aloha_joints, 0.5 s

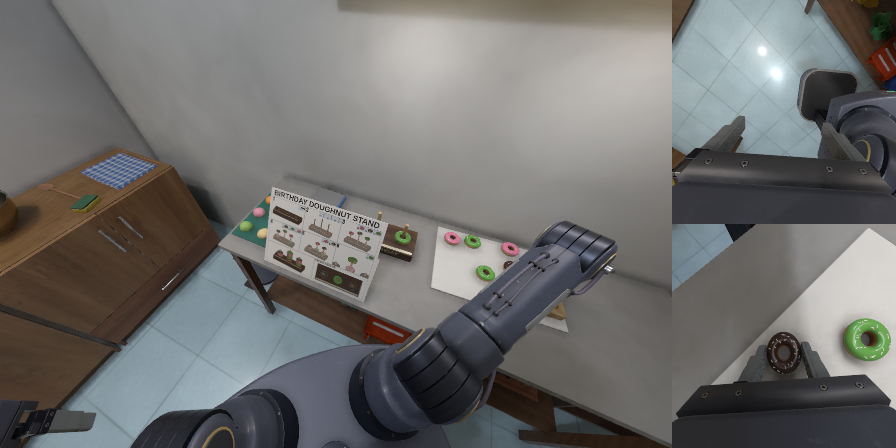R joints 68 52 -20 50 11 90 -4, 169 -664 828, -10 49 -87, 98 21 0, 48. L joints -13 -43 -27 121 -38 94 -12, 141 400 1087, 0 0 -100, 0 -100 0, 110. Torso joints 519. Base. Camera 45 -22 1530, 63 -17 -75, -26 -96 0
[-0.226, -0.745, -0.466, 2.108, -0.660, 1.648, -0.213, 1.00, 1.194, 0.909, -0.344, 0.880, 0.190, 1.563, -0.076, 0.44, 0.519, 0.000, 0.000, 0.000]

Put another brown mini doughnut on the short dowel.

[-0.226, -0.746, -0.467, 2.108, -0.660, 1.648, -0.214, 1.00, 1.192, 0.894, -0.345, 0.888, 0.187, 1.569, -0.076, 0.48, 0.519, 0.000, 0.000, 0.000]
